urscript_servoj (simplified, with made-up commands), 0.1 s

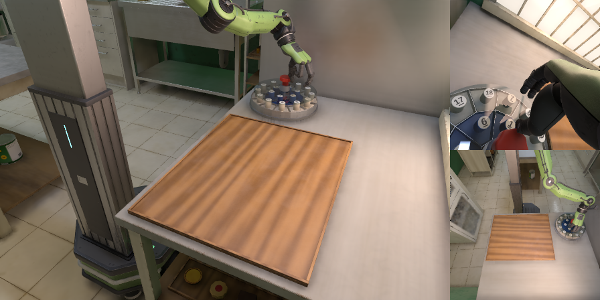R joints 15 41 60 -86 96, 390 -611 124, -3 -3 -100, -37 -93 4, 45, tips 11 21 123, 24 81 125, 7 81 125, -10 41 66. Torso joints 865. Base. Camera -733 -881 568, 74 38 -56, 46 -89 -1
servoj([0.2654, 0.7123, 1.0427, -1.5018, 1.6842])
rq_move(135)
set_thumb([0.011, 0.021, 0.123])
set_index([0.024, 0.081, 0.125])
set_middle([0.007, 0.081, 0.125])
set_ring([-0.010, 0.041, 0.066])
set_torso([0.865])
set_base([0.000, 0.000, 0.0000])

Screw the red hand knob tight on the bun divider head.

servoj([0.2099, 0.7137, 1.1214, -1.5439, 1.7142])
rq_move(105)
set_thumb([0.010, 0.009, 0.123])
set_base([0.000, 0.000, 0.0003])
